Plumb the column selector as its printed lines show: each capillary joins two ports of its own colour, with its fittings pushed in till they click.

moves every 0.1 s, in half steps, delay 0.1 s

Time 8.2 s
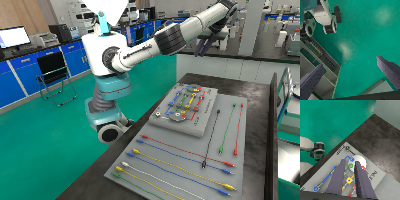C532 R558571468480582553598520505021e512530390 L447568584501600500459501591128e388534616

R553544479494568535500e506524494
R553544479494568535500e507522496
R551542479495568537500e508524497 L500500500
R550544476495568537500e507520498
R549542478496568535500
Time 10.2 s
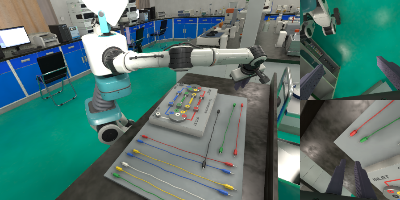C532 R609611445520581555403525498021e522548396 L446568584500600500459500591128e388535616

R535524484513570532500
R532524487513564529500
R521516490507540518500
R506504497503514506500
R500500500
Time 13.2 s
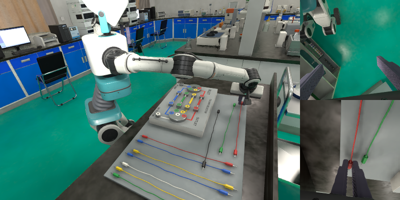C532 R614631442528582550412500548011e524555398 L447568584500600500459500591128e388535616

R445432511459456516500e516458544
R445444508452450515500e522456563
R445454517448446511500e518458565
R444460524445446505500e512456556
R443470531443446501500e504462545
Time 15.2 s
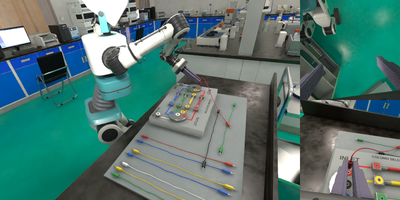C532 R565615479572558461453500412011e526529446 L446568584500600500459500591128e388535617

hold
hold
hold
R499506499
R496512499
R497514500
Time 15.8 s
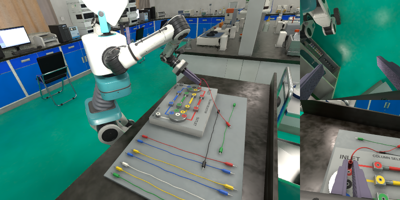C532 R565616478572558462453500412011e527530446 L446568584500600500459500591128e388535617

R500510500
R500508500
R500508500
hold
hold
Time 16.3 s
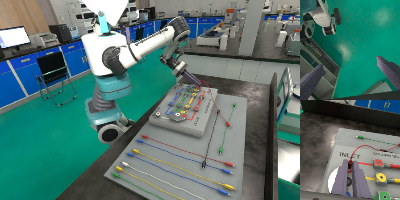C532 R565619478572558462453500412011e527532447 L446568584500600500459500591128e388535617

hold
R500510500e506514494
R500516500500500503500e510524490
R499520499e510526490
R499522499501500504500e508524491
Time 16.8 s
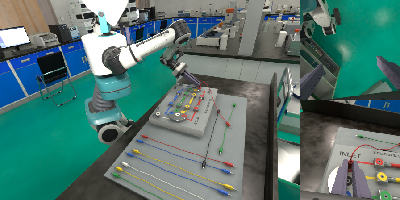C532 R565620478572557461453500412011e529536446 L446568584500600500459500591128e388535616

R497526497502500507500e507520490
R497530497502500510500
hold
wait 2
R499512499501500504500
R499502499501500501510
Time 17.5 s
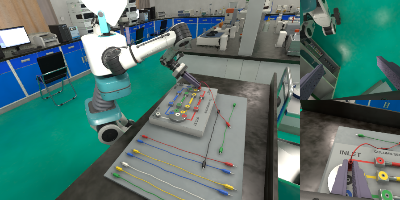C532 R565621478572557461453500412011e529538446 L446568584500600500459500591128e388535616

R499498499
hold
hold
hold
hold
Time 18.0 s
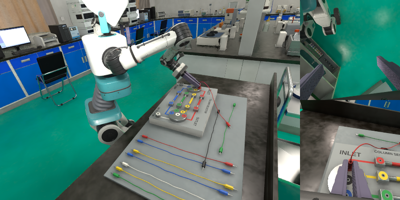C532 R565621478572558462453500412011e529537445 L447568584500600500459500591128e388535616

hold
hold
hold
hold
R483478509
R466450518500498500500
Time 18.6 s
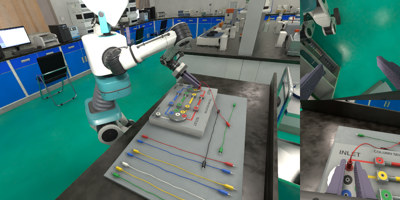C532 R564621478572558461452500412021e529537445 L447568584500600500459500591128e388535616

R463418515501492504500
R475400500504486510500
R492410476507470521500e468428375
R505434457509454534500e456450318
R513460443509446539500e447504293
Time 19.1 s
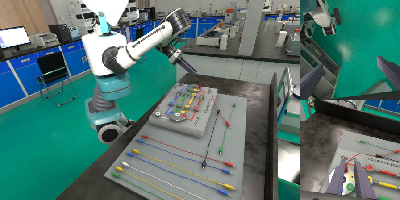C532 R558599478570568477469499405021e524523431 L446568585500600500459500591128e388535616

R519482437506444539500e441548307
R521498437501442540500
R523506436497442541500
R523512433491440541500
R523518430485438541500
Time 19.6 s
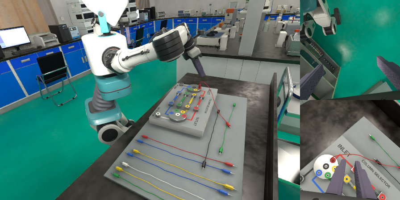C532 R563596461541591510522500402021e510533386 L446568584500600500459500591128e388535617

R521522429481436540500
R523524430475434537500
R521526432470434535500
R521528432467436532500e541478561
R521528432462436528500e541484564
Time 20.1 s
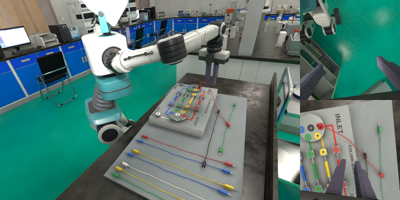C532 R570603440498600498577501437021e515536391 L447568584500600500459500591128e388535616

R523526430459434522500e538494562
R523528430456434516500
R523528430455436512500
R524530426455438506500
R527534420459444502500e503520491
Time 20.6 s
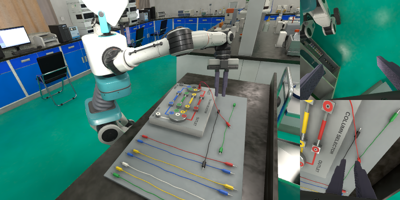C532 R576610423494592460599500486021e522535402 L446568585500600500459500591128e388535616

R527532420469458501500e495530473
R523528430483476500500e492540465
R516520449493490499500e492532470
R508510474e495516485
hold
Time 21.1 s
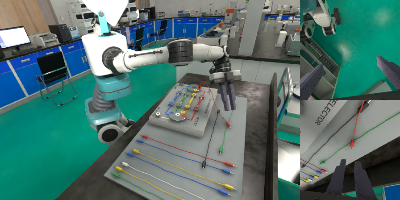C532 R581617405507582443599500514021e521544396 L446568584500600500459500591128e388535616

hold
hold
R500532500508500500500
R500562500516500501500
R499570499514500503500e497532486
R500562500510500501500e498532490
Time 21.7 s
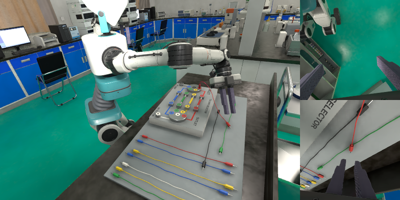C532 R581624405507585448599500513021e520546394 L446568584500600500459500591128e388535617

R500550500506500500500e501526496
R500538500
R500524500
R500514500
R500508500
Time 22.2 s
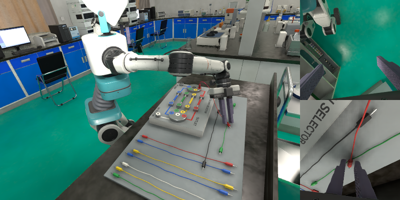C532 R581636405506587452599500513021e521552394 L446568584500600500459500591128e388535617

hold
hold
R500498500500500500479
hold
hold
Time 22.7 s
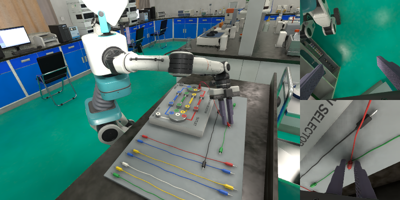C532 R581637405507587452599500514019e521552394 L446568584500600500459500591128e388535617

hold
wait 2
R497472506
R495444511503504500500
R489430523516522501500
R486430534527544501500
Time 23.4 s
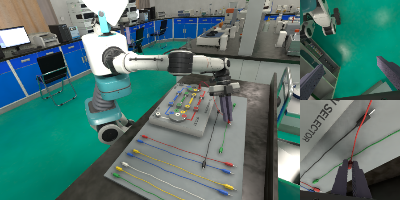C532 R581631406506588453599500513011e520550393 L447568584500600500459500591128e388535617

R487440537535556498500
R486454534539562494500
R485464533541564489500
R484466537539564485500
R484470543535562478500
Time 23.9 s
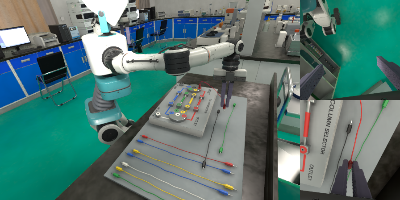C532 R577616415494599484592499462011e516548388 L446568584500600500459500591128e388535617

R482476544533562474500
R482482547531564471500
R482486547528564468500
R481490548522564466500
R480492550519564463500
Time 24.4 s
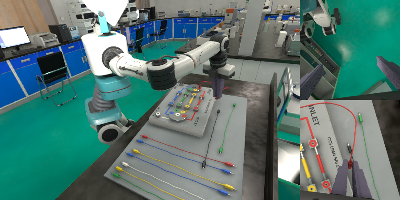C532 R572610427520597511554499416011e501553372 L446568584500600500459500591128e388535617

R480496550513562463500
R481498548509562462500
R481500548504562462500e547476534
R482500547499560463500e585466571
R484498548495558462500e611464607
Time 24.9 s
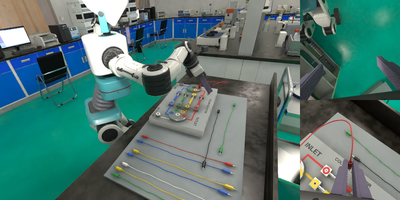C532 R567609440557582498498499400011e501554372 L446568584500600500459500591128e388535617

R480504553492558465500
R483508553492548470500e602478657
R488516550495530482500e565486632
R495524531497514492500e533490581
R503534508e512496537
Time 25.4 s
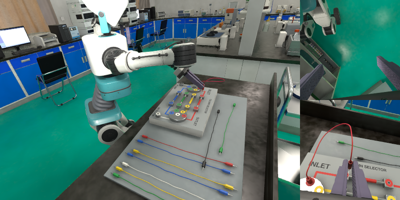C532 R562610454570562464455500411011e527547407 L447568585500600500459500591128e388535616

R506530497500502500500
R503514497
hold
hold
hold
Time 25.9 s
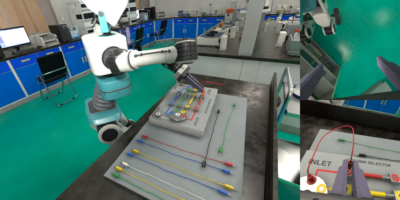C532 R563616455570561462452500412011e529547412 L446568584500600500459500591128e388535617

hold
hold
R500508500500500494500
R499514501498500487500
R499514501
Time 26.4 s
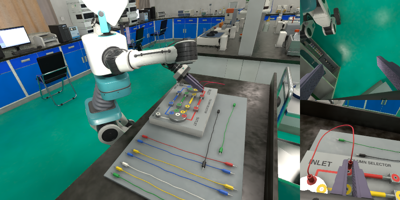C532 R563616455571560462452501412011e529548412 L446568584500600500459500591128e388535617

R499510501
R500508500
R500508500
R500508500
hold
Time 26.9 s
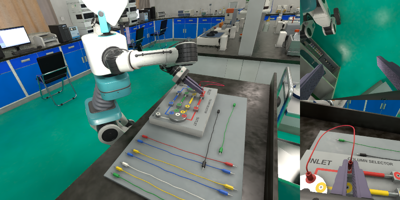C532 R563619455573556461452502412011e530550415 L446568584500600500459500591128e388535617

hold
R500510500
R500516500
R500522500501498504500
R500524500
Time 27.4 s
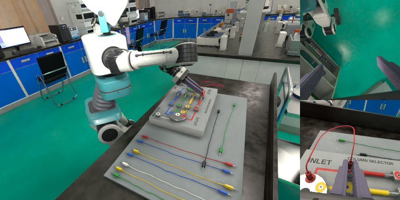C532 R563619455573556461452502412011e530551415 L446568584500600500459500591128e388535617

R499528499502498507500
R499532499502500510500
hold
R496524499502498510500
hold
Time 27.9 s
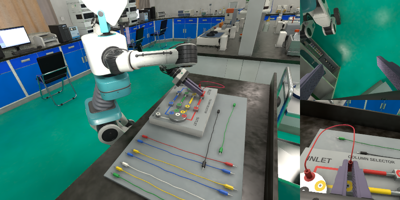C532 R563621455573556461452502412010e530552415 L446568584500600500459500591128e388535617

hold
R497510500501500504500
R499500501501500501511
R499498501
hold
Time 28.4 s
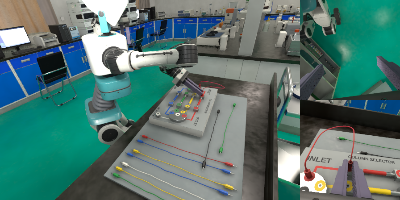C532 R563621455573556461452502412010e530552415 L447568584500600500459500591128e388535617

R499498501500500500500
hold
hold
hold
hold
R483478509
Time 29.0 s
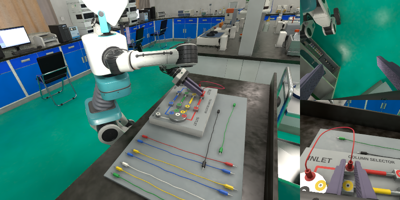C532 R563621455573556461452502412021e530552415 L446568584500600500459500591128e388535617

R466452518501500501500e499460521
R465424519504508507500e492420520
R475408509509520517500e476396508
R493416496520536531500e461394479
R510436484532548539500e462434455
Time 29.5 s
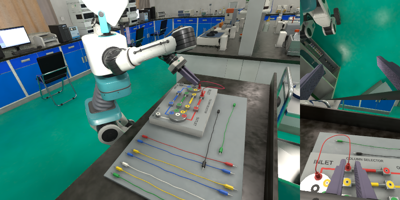C532 R556604458564565458444502417021e528537418 L446568585500600500459500591128e388535616

R524458473539552540500e473484441
R532474464542554537500
R537486458544554532500
R539494457549552527500
R540502455551552522500
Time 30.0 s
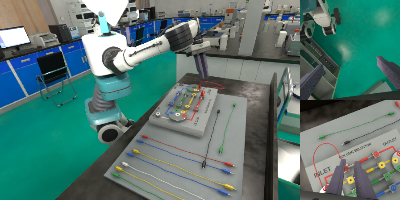C532 R564595450516594470411501455021e521532404 L446568585500600500459500591128e388535616

R542506457553554515500
R540514458553554509500
R537522461554554505500
R533532465555552498500
R529542470555552492500
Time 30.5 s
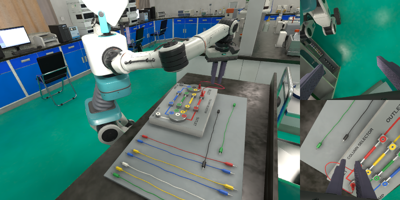C532 R575600438503597523401500510021e511546382 L447568584500600500459500591128e388535616

R524552476554552488500
R519560480548548485500
R515562484531532488500
R511558488515516493500
R507536496506506497500
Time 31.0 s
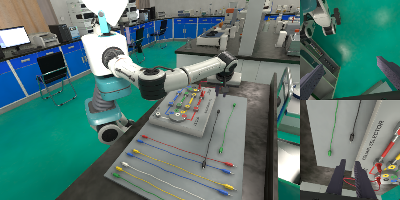C532 R580613433524583551410500544021e495558368 L446568584500600500459500591128e388535616

R503514497
hold
hold
R496532499500502500500
R494564497500504500500
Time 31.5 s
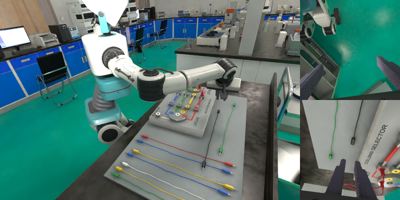C532 R581617432526582552411500545021e494559368 L446568584500600500459500591128e388535616

R494574494500504500500
R497564497
R499552499499502499500
R499540499
R499526499
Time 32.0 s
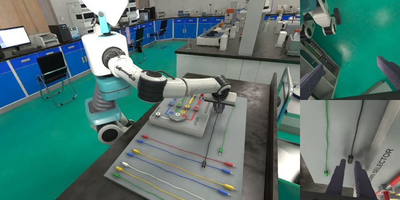C532 R579635431528582550412500548021e494560368 L446568584500600500459500591128e388535616

R501514499
R501508499
hold
hold
R500504500500500500478
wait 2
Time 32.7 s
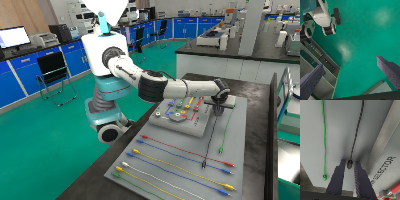C532 R579637431528582551412500548021e495560368 L446568584500600500459500591128e388535616

hold
hold
hold
hold
hold
R501472499
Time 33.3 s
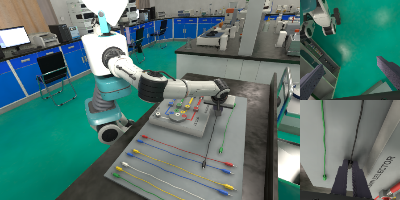C532 R579637431528582551412500548011e495560368 L446568584500600500459500591128e388535616

R503440500497498503500
R504418504487484507500
R507414507475468512500e553470537
R512428511462454513500e582454562
R514444514454444511500e596446584
